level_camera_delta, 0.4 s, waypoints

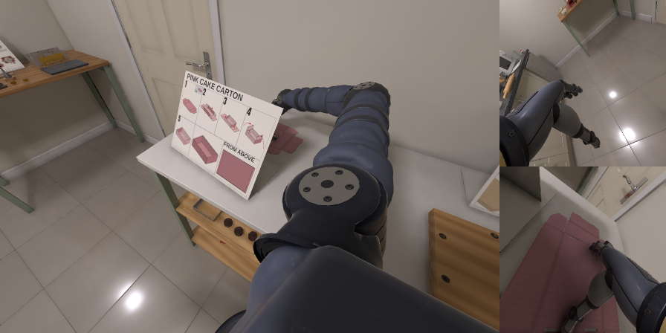R 56 531 738, 0 100 1, -65 -1 76, 96, tips 17 -37 106, 21 130 107, 5 134 107, -13 131 104, -31 125 83. L -534 407 -27, 0 100 0, 85 0 -53, 96, tips 15 12 123, 21 -106 124, 4 -106 125, -13 -107 122, -28 -104 102. Base. Head -58 46. Camera 526, 0 72 70, 100 0 0

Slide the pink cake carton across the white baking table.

R557508470498499500500t498500500i500501500m499492504l500500500 L500500502500500500500 B500500500
